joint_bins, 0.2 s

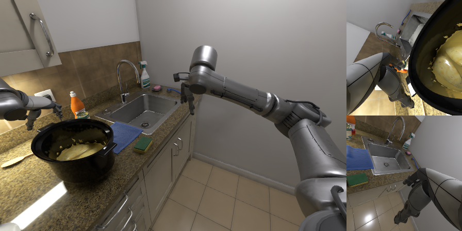R joints 59 66 -36 119 59 -98 66, 650 -311 1188, -1 -1 -100, 98 -20 -1, 96, tips 9 -6 134, 25 104 137, 6 109 135, -11 109 131. L joints 99 58 -104 86 79 -34 7, 837 268 1137, 30 30 -90, -71 70 0, 99, tips 9 6 134, 25 -108 136, 6 -109 135, -11 -109 131. Torso joints 776. Base. Camera 140 -35 1496, 78 -33 -53, -38 -92 0

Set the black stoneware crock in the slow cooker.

146 115 103 135 121 113 166 237 128 128 128 128 128 128 128 128 128 128 128 128 126 126 128 122 132 130 122 242 128 128 128 128 128 128 128 128 128 128 128 128 130 128 128 128
